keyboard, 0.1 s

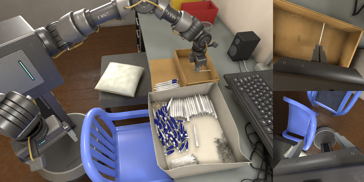R -261 484 173, 1 100 1, -75 1 -67, 104. L 307 636 656, 17 98 1, 8 0 -100, 2. Camera 687, -3 78 63, 100 4 0

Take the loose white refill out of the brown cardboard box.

R> d9 w6 i2 l2 x34 L> a3 r15 s1 x2
